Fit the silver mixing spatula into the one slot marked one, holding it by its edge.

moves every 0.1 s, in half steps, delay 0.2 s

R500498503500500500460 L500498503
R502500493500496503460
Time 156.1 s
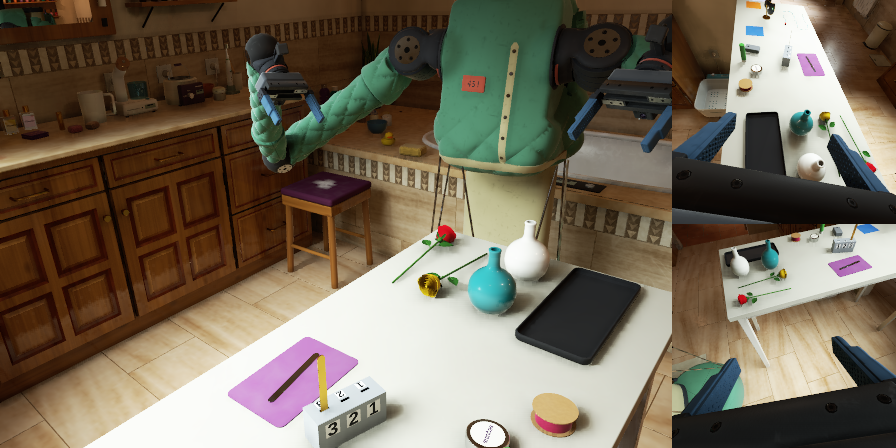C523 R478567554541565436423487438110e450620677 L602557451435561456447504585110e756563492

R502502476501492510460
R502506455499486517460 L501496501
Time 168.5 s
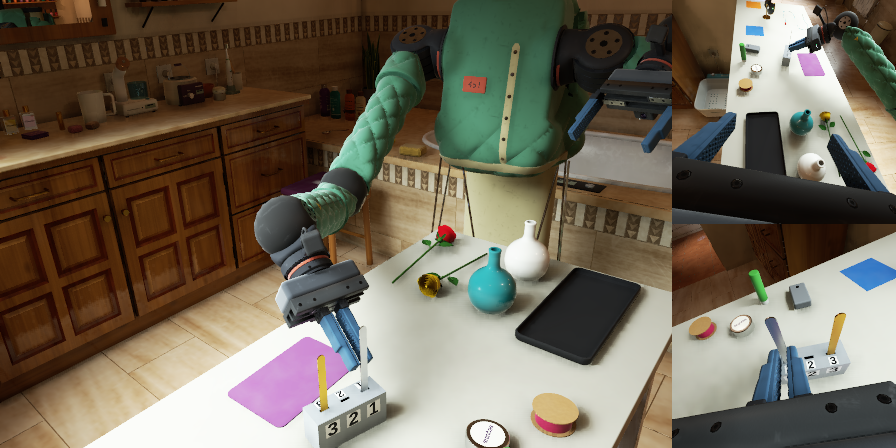C523 R504607384544558431416500446009e501606544 L602557451435561456447504585110e756563491

R500502503
hold
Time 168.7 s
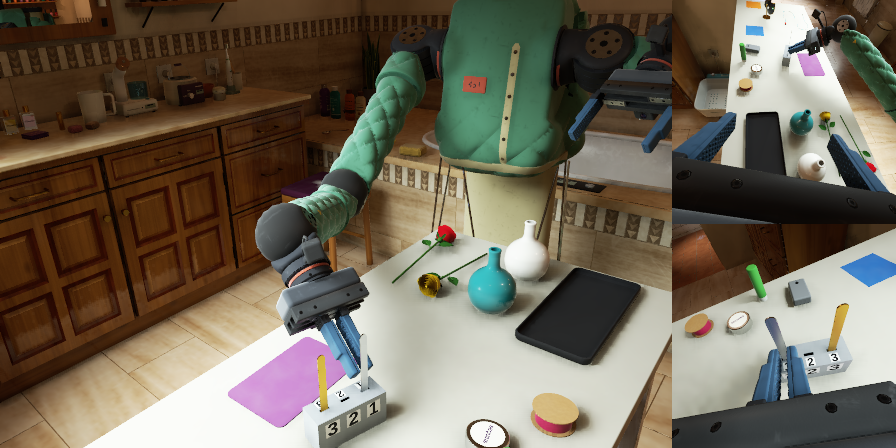C523 R504609384544558431416500446009e501606544 L602557451435561456447504585110e756563491

hold
R500498503500500500519
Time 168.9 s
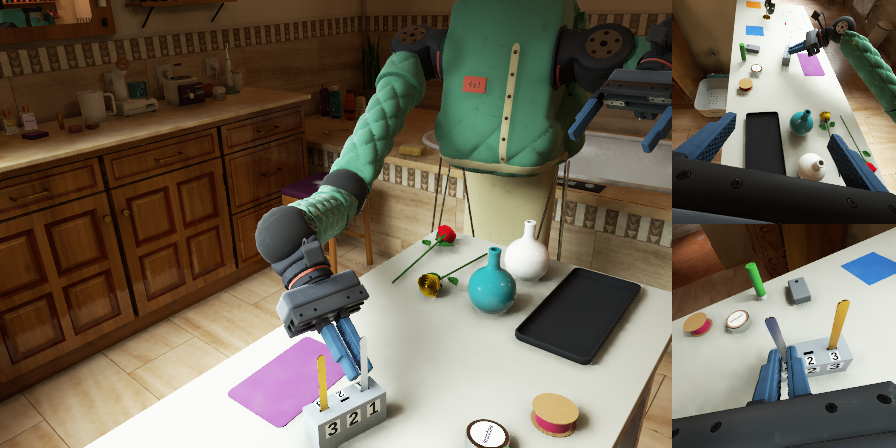C523 R504609384544557431416499446009e501606544 L602556451435561456447504585110e756563491

hold
hold
R500496503
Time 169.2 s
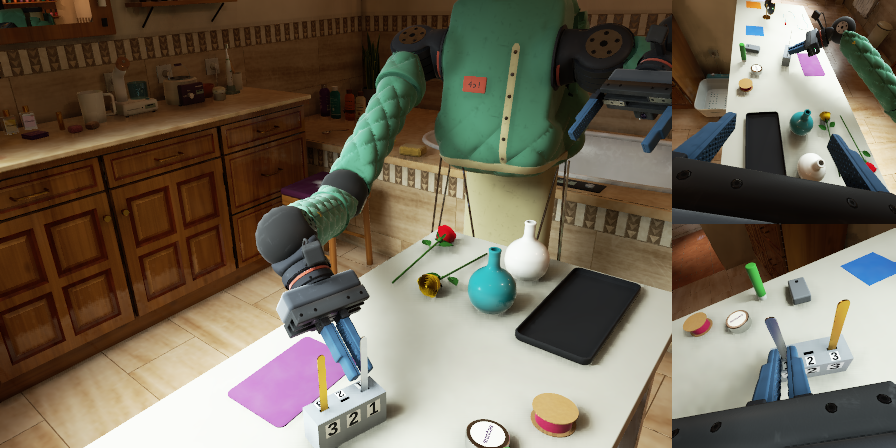C523 R504609384544557431416499446009e501606544 L603556451435561456447504585110e756563491

hold
hold
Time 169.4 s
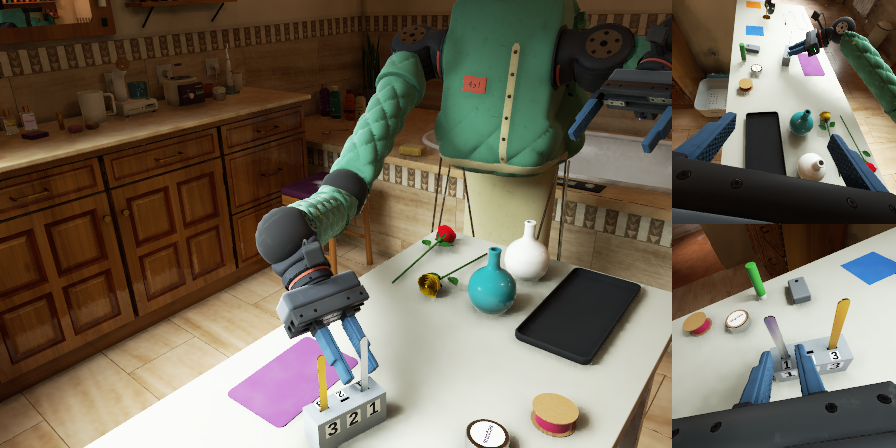C523 R504610384544558431416500446028e501606544 L602557451435561456447504585110e756563491

R497492508
R491490519
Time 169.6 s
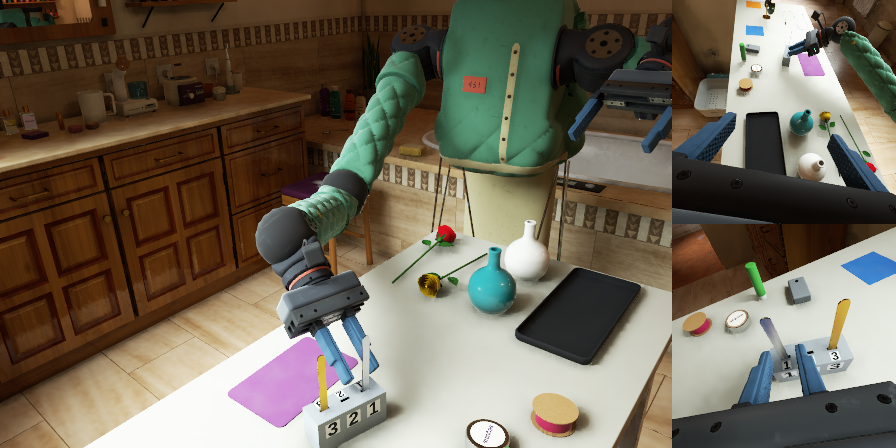C523 R504610384544558431416500446028e501606544 L602557451435561456447504585110e756563491

R480480532
R471468545
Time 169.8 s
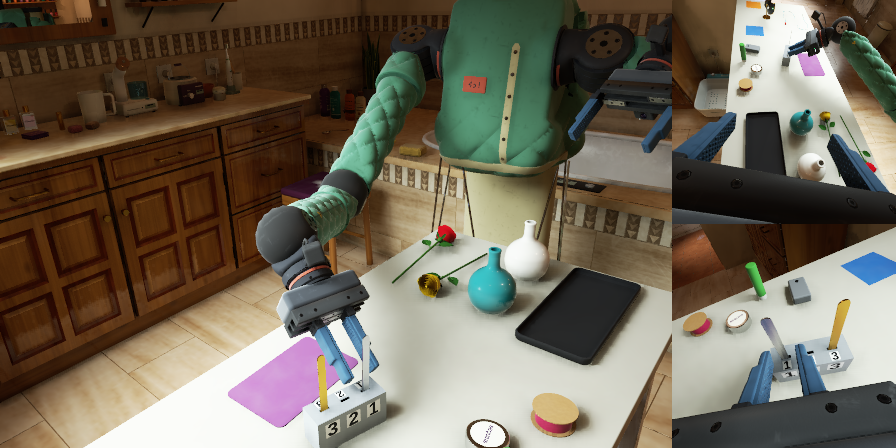C523 R504609385544558431416499446028e500607545 L603557451435561456447504585110e756563491

R467454552
R467442552e475502517
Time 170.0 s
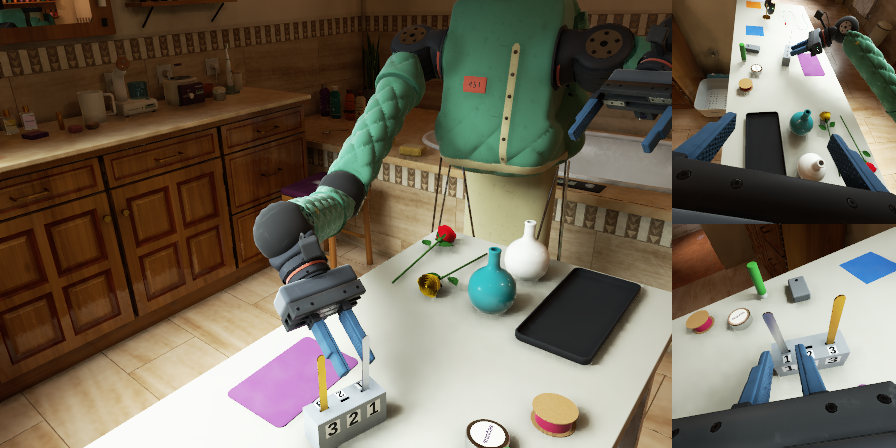C523 R501607389544558431416499446028e496609548 L602557451435561456447504585110e756563491

R470432550
R476434541
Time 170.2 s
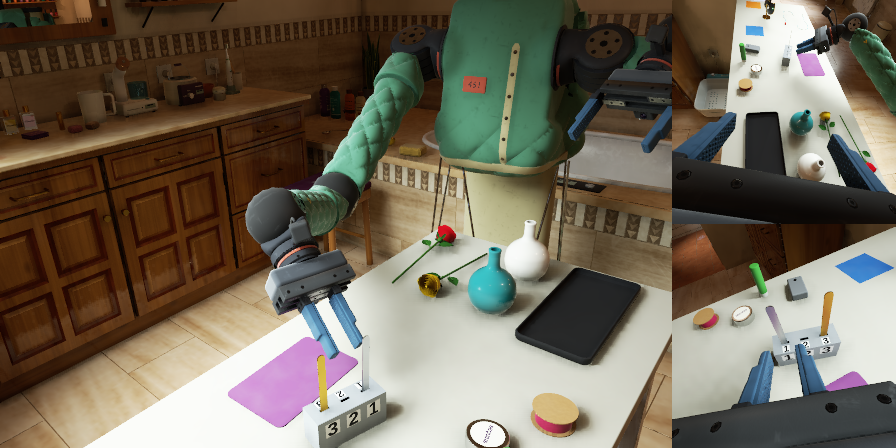C523 R498602394544558431416499446028e493610552 L602556451435561456447504585110e756563491

R480440532
R486456521
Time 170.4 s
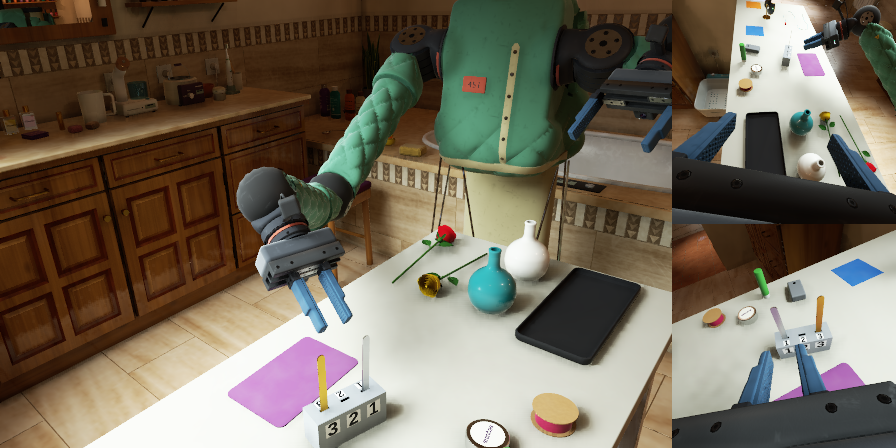C523 R495595399544557431416499446028e490610553 L603556451435561456447504585110e756563492

R492474512
R498486507
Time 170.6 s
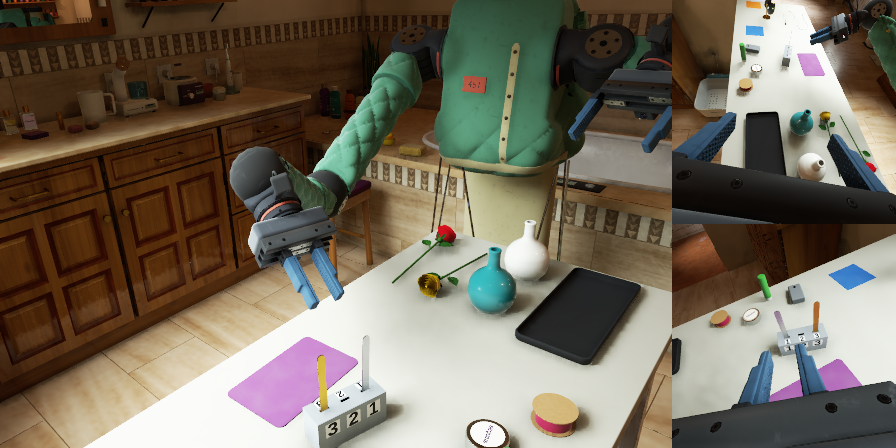C523 R493590402544558431416499446028e488609554 L603556451435561456447504585110e756563491

hold
hold
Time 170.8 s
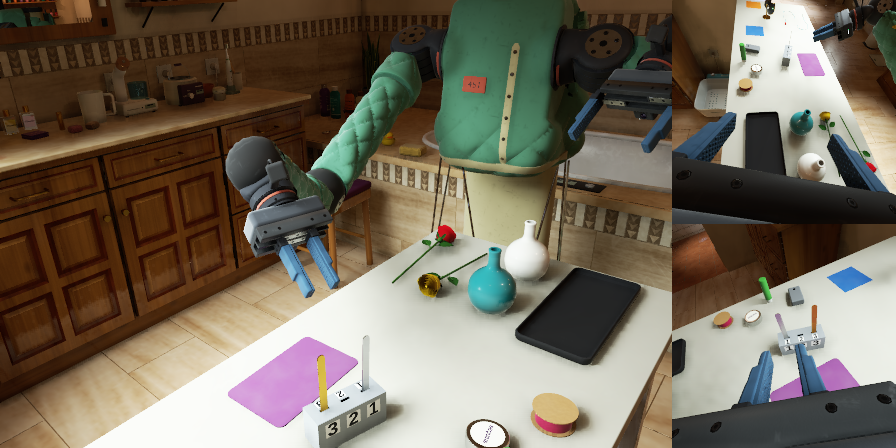C523 R493588403544558431416499446028e487608554 L602557451435561456447504585110e756563491

R500496503
hold
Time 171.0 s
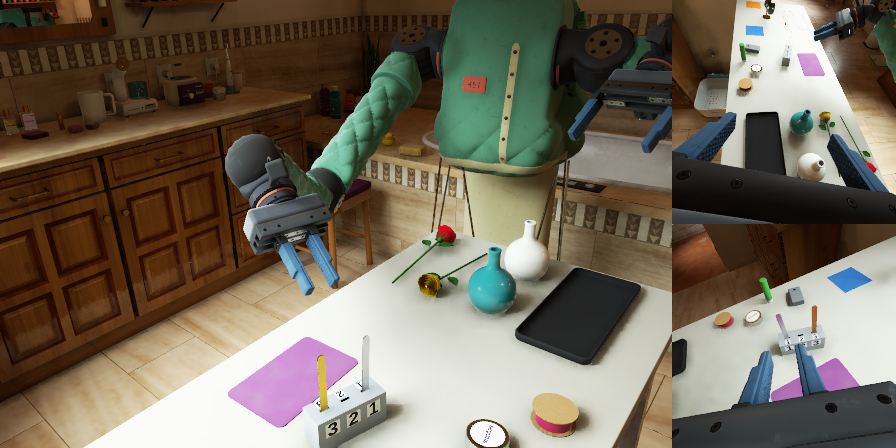C523 R493588403544558431416500446028e487608554 L602557451435561456447504585110e756563491

hold
hold
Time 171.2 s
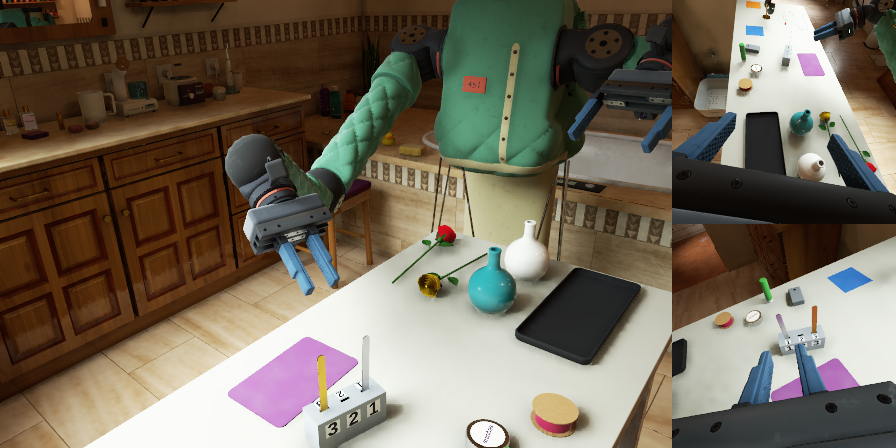C523 R493588403544558431416500446028e487608554 L602556451435561456447504585110e756563491

hold
hold
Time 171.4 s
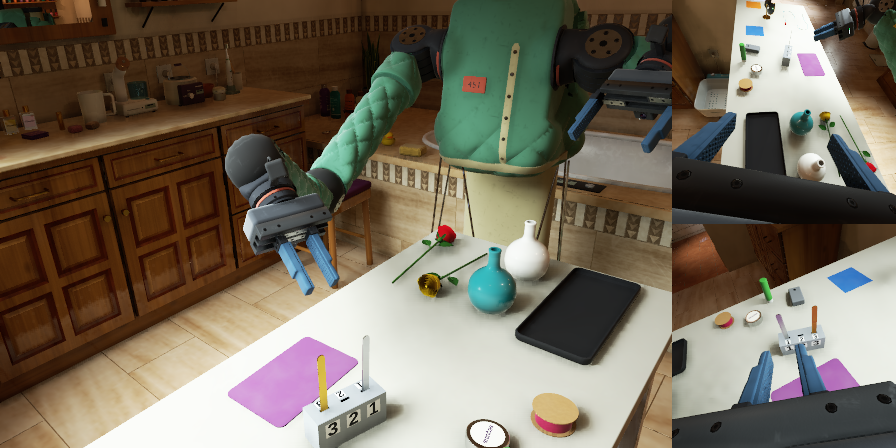C523 R493588403544558431416500446028e487608554 L602556451435561456447504585110e756563491

hold
hold
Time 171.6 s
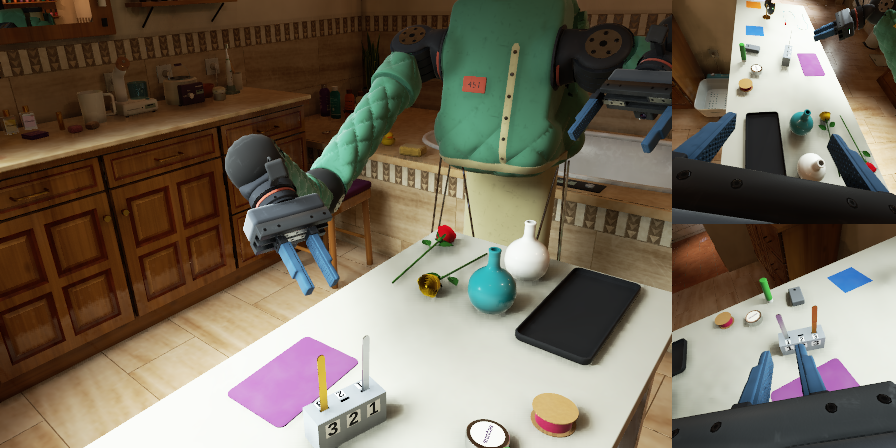C523 R493588403544558431416500446028e487608554 L602556451435561456447504585110e756563491

done
